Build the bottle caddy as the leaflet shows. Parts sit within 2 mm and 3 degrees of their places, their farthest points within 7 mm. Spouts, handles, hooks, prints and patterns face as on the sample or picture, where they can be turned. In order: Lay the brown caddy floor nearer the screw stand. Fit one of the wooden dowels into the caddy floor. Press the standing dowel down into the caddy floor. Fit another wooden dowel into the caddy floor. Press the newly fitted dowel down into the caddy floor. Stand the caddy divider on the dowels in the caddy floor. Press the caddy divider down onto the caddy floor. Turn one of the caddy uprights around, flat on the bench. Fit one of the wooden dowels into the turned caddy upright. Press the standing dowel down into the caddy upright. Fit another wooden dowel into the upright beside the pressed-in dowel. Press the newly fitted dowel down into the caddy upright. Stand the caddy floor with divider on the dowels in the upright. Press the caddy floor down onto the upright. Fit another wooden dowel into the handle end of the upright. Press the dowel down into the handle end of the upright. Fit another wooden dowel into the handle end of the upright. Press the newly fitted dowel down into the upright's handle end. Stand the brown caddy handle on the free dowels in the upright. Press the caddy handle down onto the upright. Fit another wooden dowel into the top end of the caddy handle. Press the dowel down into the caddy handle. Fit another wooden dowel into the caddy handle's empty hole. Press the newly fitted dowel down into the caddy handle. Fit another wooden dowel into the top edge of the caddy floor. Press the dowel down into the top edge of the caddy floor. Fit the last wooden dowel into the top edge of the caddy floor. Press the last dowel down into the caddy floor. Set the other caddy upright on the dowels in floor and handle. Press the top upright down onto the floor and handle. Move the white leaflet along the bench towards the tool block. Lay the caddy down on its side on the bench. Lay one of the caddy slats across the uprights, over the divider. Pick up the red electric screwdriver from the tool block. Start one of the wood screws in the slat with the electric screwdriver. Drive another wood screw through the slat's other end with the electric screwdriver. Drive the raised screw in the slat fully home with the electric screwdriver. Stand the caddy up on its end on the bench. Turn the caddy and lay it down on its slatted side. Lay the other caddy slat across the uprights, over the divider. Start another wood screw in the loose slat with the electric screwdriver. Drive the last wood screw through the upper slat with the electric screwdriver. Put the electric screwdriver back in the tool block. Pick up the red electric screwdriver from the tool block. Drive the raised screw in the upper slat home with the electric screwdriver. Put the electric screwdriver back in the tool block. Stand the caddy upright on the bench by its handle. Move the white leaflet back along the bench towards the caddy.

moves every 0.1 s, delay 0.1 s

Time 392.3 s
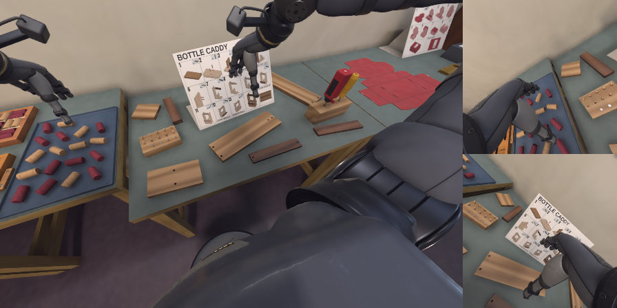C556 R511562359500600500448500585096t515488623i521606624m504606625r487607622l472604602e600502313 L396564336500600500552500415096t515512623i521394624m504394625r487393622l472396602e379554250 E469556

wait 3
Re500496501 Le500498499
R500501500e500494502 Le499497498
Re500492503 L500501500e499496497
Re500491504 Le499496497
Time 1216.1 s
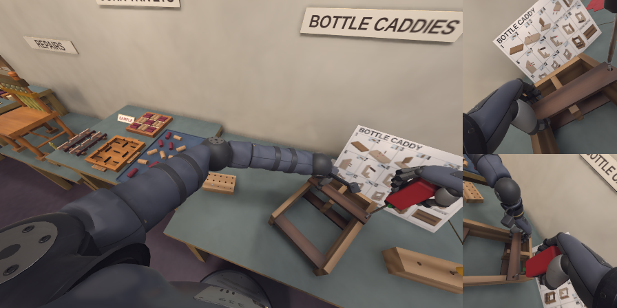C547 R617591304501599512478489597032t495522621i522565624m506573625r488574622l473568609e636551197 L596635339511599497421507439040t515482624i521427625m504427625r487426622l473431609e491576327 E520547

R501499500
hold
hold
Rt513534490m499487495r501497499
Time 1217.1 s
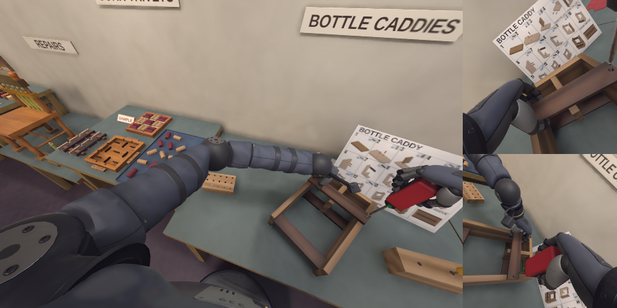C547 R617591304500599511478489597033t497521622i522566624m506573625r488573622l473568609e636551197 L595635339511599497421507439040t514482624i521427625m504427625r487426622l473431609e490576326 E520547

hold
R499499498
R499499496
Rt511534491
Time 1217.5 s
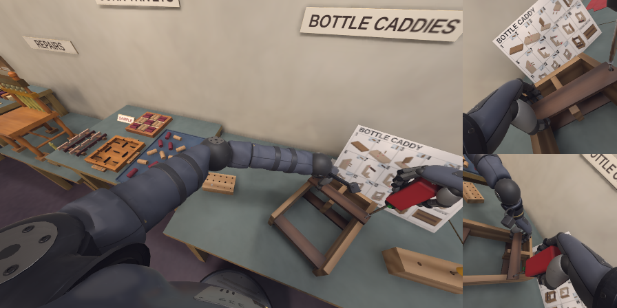C547 R617591303500599511478490597033t497521622i523566624m505573625r488573622l473568609e636551196 L595635339511599497421507440040t514482624i521427625m504427625r487426622l473431609e490576326 E520547

hold
hold
hold
hold
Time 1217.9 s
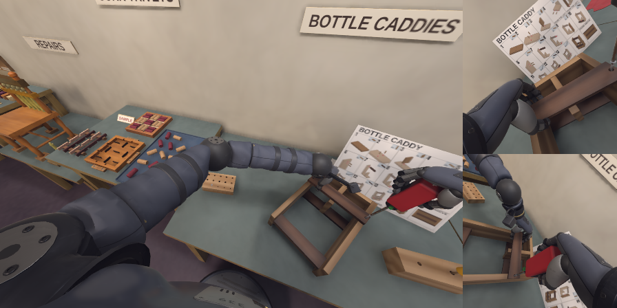C547 R617591303500599511478489597033t496522621i523565624m505573625r488573622l473568609e636551196 L595635339511599497421507440040t515482624i521427625m504427625r487426622l473431609e490576326 E520547

hold
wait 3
Rt511533491i498485495 Lt503480496m500506498r500502500
hold
hold
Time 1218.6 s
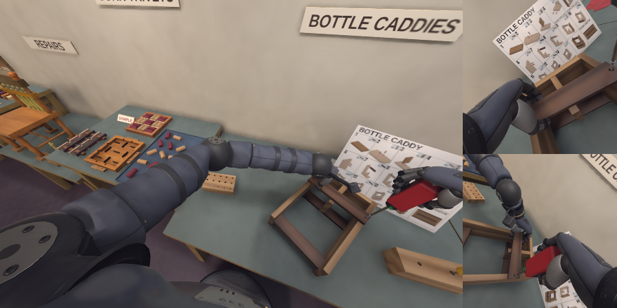C547 R617591303500599511478489597033t495522621i523565624m505573625r488573622l473568609e636551196 L595635339511599497421507440040t515482624i521427625m504427625r487426622l473431609e490576326 E520547

hold
hold
hold
hold
R498499499
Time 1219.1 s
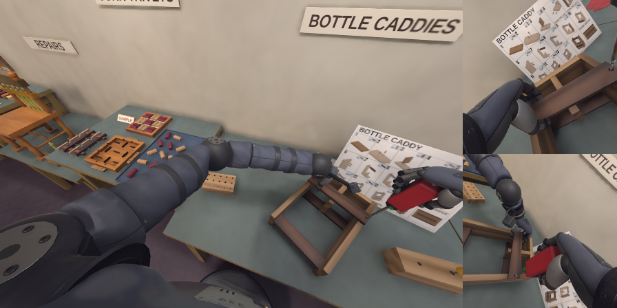C547 R617591303500599511478489597032t495522621i523565624m505573625r488574622l473568609e636551196 L595635339511599497421507440040t515482625i521427625m504427625r487426622l473431609e490576326 E520547

hold
R498499499
hold
hold
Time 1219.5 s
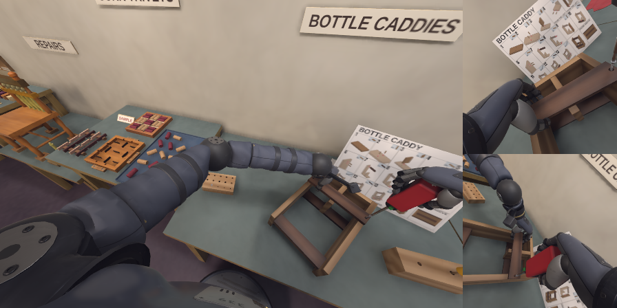C547 R616591302500599511478489597032t495522621i523565624m505573625r488574622l473568609e636551196 L595635339511599497421507440040t515482624i521427625m504427625r487426622l473431609e490576326 E520547

hold
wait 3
R500500500
R499502501
R499503500
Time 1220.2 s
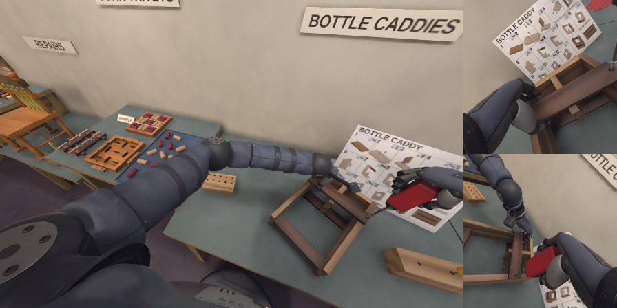C547 R616591303500599511478489597032t495522621i523565624m505573625r488574622l473568609e636551196 L595635339511599497421507440040t515482625i521427625m504427625r487426622l473431609e490576326 E520547

R499504500
R500504500
R500505500
hold
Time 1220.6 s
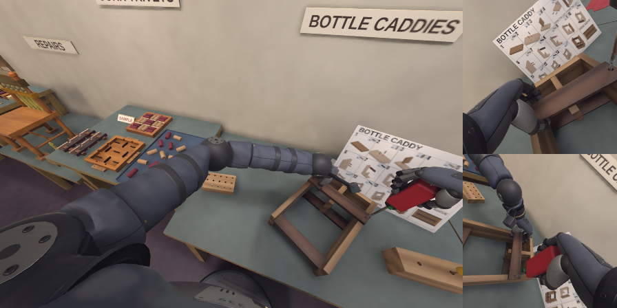C547 R616591303501599511478489597032t493522621i523565624m505573625r488574622l473568609e636551196 L596635339511599497421507440040t515482625i521427625m504427625r487426622l473431609e491576326 E520547

hold
hold
hold
R501505500
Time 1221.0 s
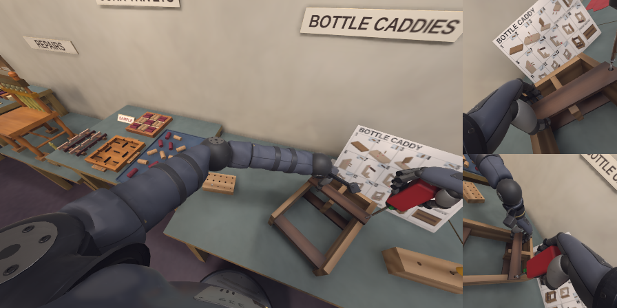C547 R616592303501599512478489597031t492523620i523564624m505573625r488574622l473568609e636551196 L596635339511599497421507440040t515482625i521427625m504427625r487426622l473431609e491576326 E520547

R501506500
hold
R500506499t516532492r500497500 Li499510498r501503499
hold
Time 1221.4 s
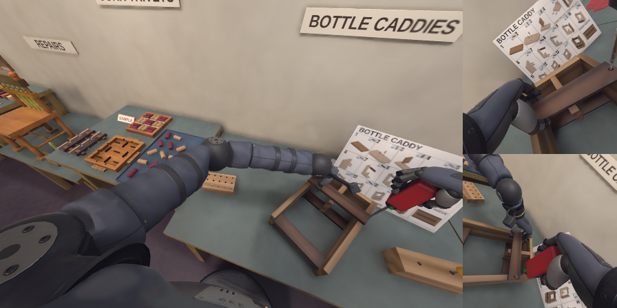C547 R616592303501599512478489597031t492523620i523564624m505573625r488574622l473568609e636551196 L596635339511599497421507440040t515482625i521427625m504427625r487426622l473431609e491576327 E520547

hold
hold
Rt518532493r501496499
hold
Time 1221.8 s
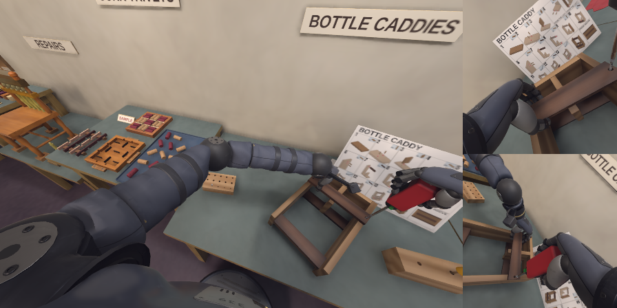C547 R616592303501599512478489597031t492523620i523564624m505573625r488574622l473568609e636551196 L596635339511599497421507440040t515482625i521427625m504427625r488427622l473431609e491576327 E520547

hold
hold
hold
R500507500
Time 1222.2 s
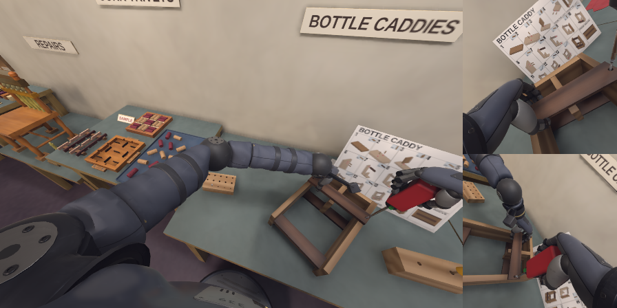C547 R616592303501599512478489597031t493522621i523564624m505573625r488574622l473568609e636551196 L596635339511599497421507440040t515482625i521427625m504427625r488427622l473431609e491576327 E520547

hold
hold
hold
Rt518533492r500497500
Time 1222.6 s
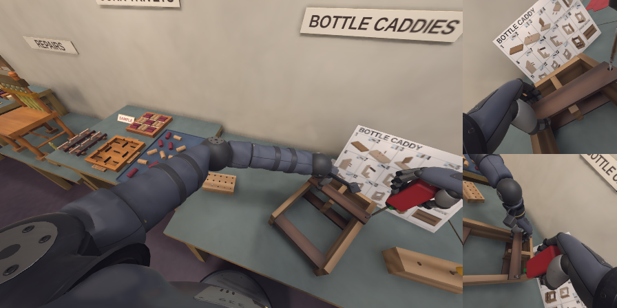C547 R616592303501599512478489597031t493522621i523564624m505573625r488574622l473568609e636551196 L596635339511599497421507440040t516482625i521427625m504427625r488427622l473431609e491576327 E520547

hold
hold
hold
hold
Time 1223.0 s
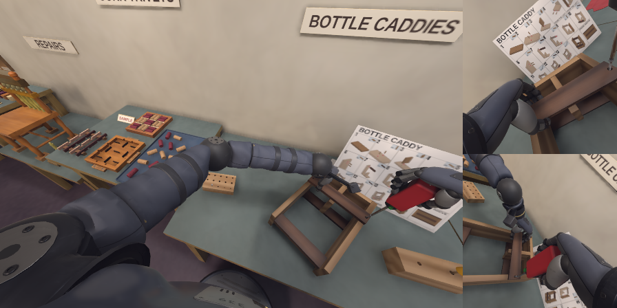C547 R616592303501599512478489597032t493522621i523564624m505573625r488574622l473568609e636551196 L596635339511599497421507440040t516482625i521427625m504427625r488427622l473431609e491576327 E520547

Lt501480495r500502500
hold
hold
hold
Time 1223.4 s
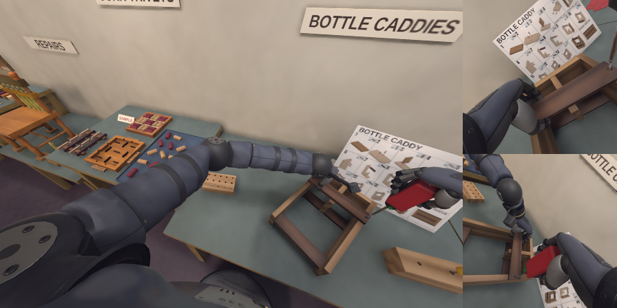C547 R616592303501599512478489597032t494522621i523565624m505573625r488574622l473568609e636551196 L596635339511599497421507440040t516482624i521427625m504427625r488426622l473431609e491576327 E520547

hold
hold
R500502500
R500499499 Lt500485498i500508499m500505499
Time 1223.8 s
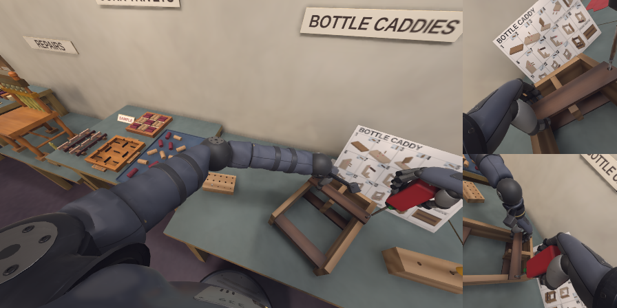C547 R616592303501599512478489597032t494522621i523565624m505573625r488574622l473568609e636551196 L596635339511599497421507440040t516482624i521427625m504427625r488426622l473431609e491576327 E520547

R500499500 Lt500495500i500503500m500502500r500501500
R499499500 Lt501501500i500499500m500499500r500499500l500499500
Lt501501500i500497500m500498500r500498500l500497500
Lt501502500i500496500m500496500r500496500l500496500
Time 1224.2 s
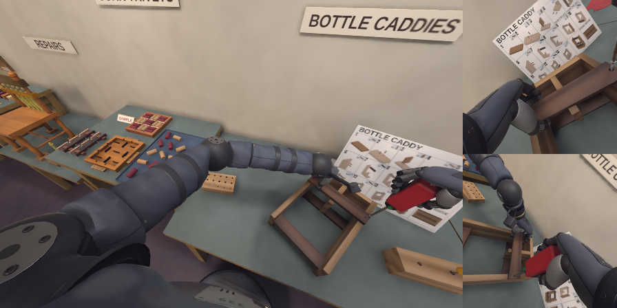C547 R616591303500599511478490597033t496522622i523566624m505573625r488573622l473568609e636551196 L595635339511599497421507440043t515484624i521426626m504426625r488426622l473431609e490576326 E520547

Ri498484494m500487496r501497499 Lt500503500i500496500m500496500r500495500l500495500
Lt500505500i500494500m500494500r500494500l501490500
Lt500503500l500491500
Lt500501500l500493500
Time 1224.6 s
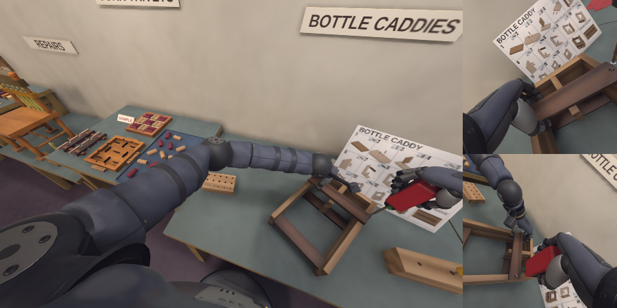C547 R616591303500599511478490597033t497522622i523566624m506573625r488573622l473568609e636551196 L595635339511599497421507439052t515488624i521420626m504420625r487420622l473422609e490576326 E520547

Rt513534491 Ll499496500
hold
hold
hold
hold
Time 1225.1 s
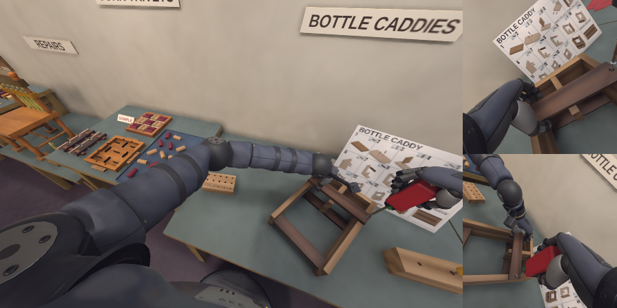C547 R616591303500599511478490597033t497522622i523566624m506573625r488573622l473568609e636551196 L595635339511599497421507439054t515488624i521419626m504419625r487418622l472416609e490576326 E520547

Rt512534491
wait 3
R500501500
R500502500
R500503500
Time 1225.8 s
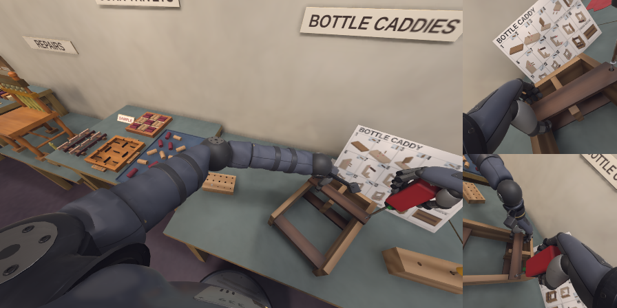C547 R616591303500599511478489597032t496522621i523565624m506573625r488573622l473568609e636551196 L596635339511599497421507439054t515488624i521419626m504419625r487418622l472416609e491576326 E520547

R500504500
hold
R501505499
hold
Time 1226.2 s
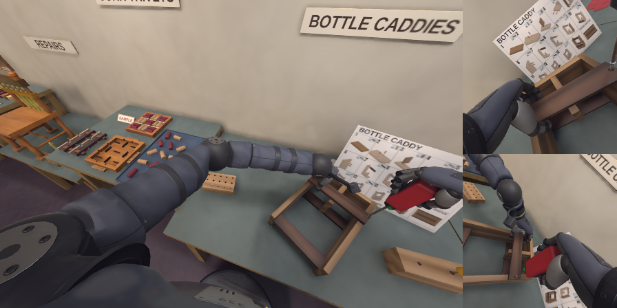C547 R616591303500599511478489597032t494522621i523565624m506573625r488573622l473568609e636551196 L596635339511599497421507439054t515488624i521419626m504419625r487418622l472416609e491576326 E520547

hold
R500505500
hold
hold
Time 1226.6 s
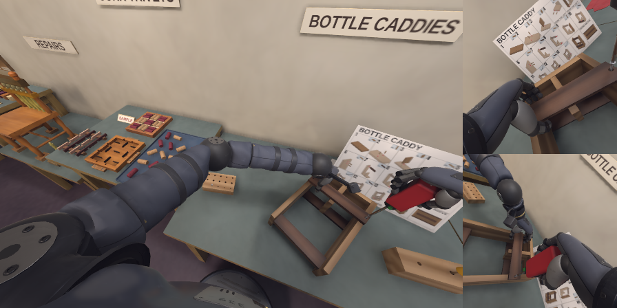C547 R616592303500599512478489597032t494522621i523565624m506573625r488573622l473568609e636551196 L596635339511599497421507439054t515488624i521419626m504419625r487418622l472416609e491576326 E520547

R501506499
hold
hold
hold
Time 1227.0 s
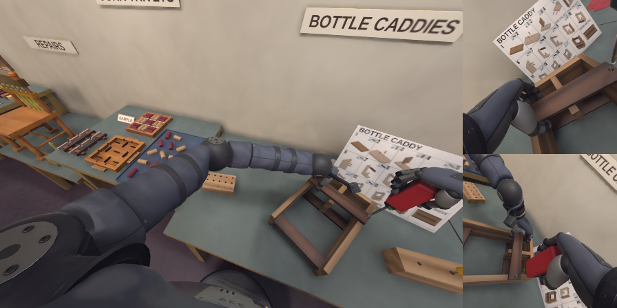C547 R616592303501599512477489597031t493523621i523564623m506573625r488574622l473568609e636551196 L596635339511599497421508439054t515488624i521419626m504419625r487418622l472416609e491576326 E520547

R501506500
hold
hold
R501506499t517532492r500497500
